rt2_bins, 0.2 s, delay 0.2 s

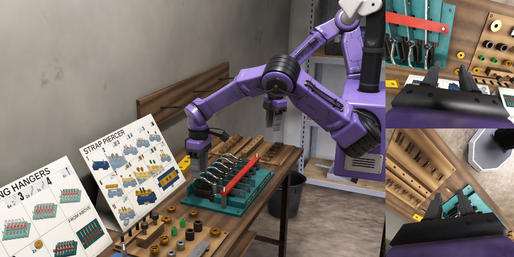R 394 -229 174, 5 -4 -100, -76 65 -6, 38. L 556 221 139, 0 0 -100, 12 99 0, 46. Base. Camera 90 1511 759, 33 -89 -32, -94 -35 -2

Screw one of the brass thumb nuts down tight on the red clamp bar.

0 128 128 128 128 128 128 152 143 136 115 128 128 128 129 128 128 128
